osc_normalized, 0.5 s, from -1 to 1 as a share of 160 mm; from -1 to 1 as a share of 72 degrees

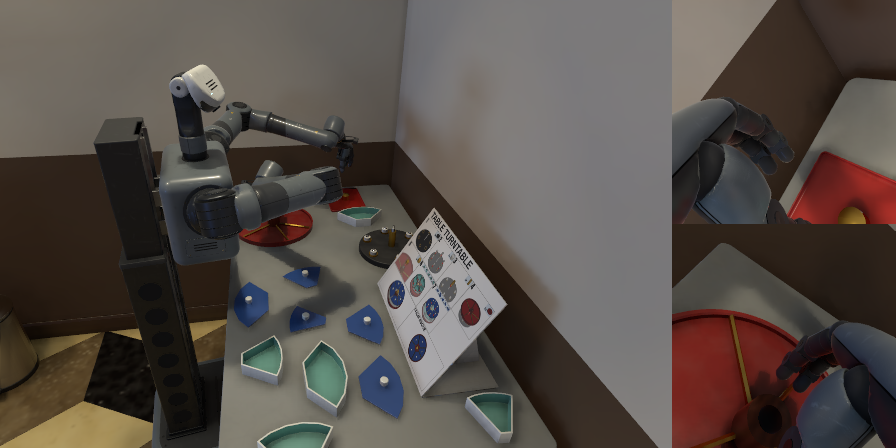R 284 318 72, -1 0 -100, 30 95 -1, 67, tips 17 5 123, 27 88 125, 6 88 125, -13 40 67. L 621 464 153, -1 0 -100, -61 -79 0, 52, tips 17 -12 124, 27 -81 125, 6 -81 125, -13 -40 67. Base. Camera 81 -1093 841, 27 82 -51, 95 -30 2

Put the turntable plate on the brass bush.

[0.010, 0.014, -0.100, 0.004, -0.009, 0.000, -0.16, -0.001, 0.044, 0.000, 0.001, -0.027, 0.000, 0.000, -0.034, 0.000, 0.000, 0.000, 0.000, 0.000, 0.000, 0.000, 0.000, 0.000, 0.000, -0.09, 0.000, 0.000, 0.000, 0.000, 0.000, 0.000, 0.000, 0.000, 0.000, 0.000, 0.000, 0.000, 0.000, 0.000, 0.000]
